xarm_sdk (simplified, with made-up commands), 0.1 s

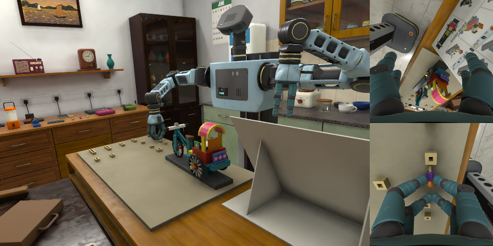R 325 -349 28, 0 8 -100, -100 2 0, 7, tips 19 -14 131, 19 9 131, -19 7 130, -19 -4 130. L 300 369 261, 4 -8 -100, 87 49 0, 112, tips 19 66 131, 19 -66 131, -19 -66 131, -19 66 131. Base. Camera 976 752 404, -59 -77 -23, -78 62 -6
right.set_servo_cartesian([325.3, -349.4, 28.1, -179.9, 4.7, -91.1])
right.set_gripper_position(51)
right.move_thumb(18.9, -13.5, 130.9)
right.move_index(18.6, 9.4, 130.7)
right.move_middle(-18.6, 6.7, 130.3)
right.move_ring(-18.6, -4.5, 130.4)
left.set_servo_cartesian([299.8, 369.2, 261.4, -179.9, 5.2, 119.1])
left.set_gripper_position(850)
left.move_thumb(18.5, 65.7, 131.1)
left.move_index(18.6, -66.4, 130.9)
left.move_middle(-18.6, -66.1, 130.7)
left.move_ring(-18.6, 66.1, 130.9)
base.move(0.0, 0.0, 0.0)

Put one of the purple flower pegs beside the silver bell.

right.set_servo_cartesian([324.9, -349.1, 35.6, -180.0, 5.0, -91.2])
right.set_gripper_position(0)
right.move_thumb(18.9, -4.5, 127.9)
right.move_index(18.6, -2.6, 125.7)
right.move_middle(-18.6, -3.3, 125.3)
right.move_ring(-18.6, 6.5, 125.4)
left.set_servo_cartesian([299.9, 369.1, 261.5, -179.9, 5.2, 119.1])
left.move_index(18.6, -67.3, 131.3)
left.move_middle(-18.6, -66.1, 130.5)
left.move_ring(-18.6, 66.6, 131.3)
base.move(0.0, -0.1, 0.0)
